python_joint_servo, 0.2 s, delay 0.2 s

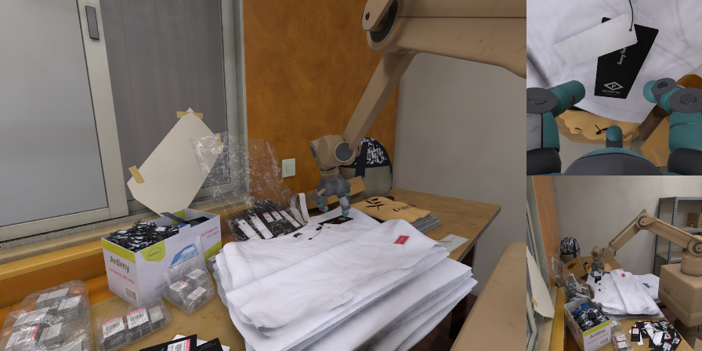R joints 31 67 133 -18 82 -1, 600 -423 108, -5 -33 -94, 88 -46 12, 70, tips 0 -46 119, 40 23 119, -39 23 119. Torso joints 154. Camera 134 272 371, 77 -61 -18, -62 -78 -3
arm.servo_j([0.543, 1.162, 2.330, -0.320, 1.440, -0.025])
arm.gripper.move(0.070)
arm.move_thumb(0.000, -0.046, 0.119)
arm.move_index(0.040, 0.023, 0.119)
arm.move_middle(-0.039, 0.023, 0.119)
torso.move(0.154)

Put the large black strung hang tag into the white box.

arm.servo_j([0.567, 1.245, 2.338, -0.312, 1.426, -0.052])
arm.gripper.move(0.072)
arm.move_thumb(0.000, -0.046, 0.120)
arm.move_index(0.041, 0.023, 0.120)
arm.move_middle(-0.040, 0.024, 0.119)
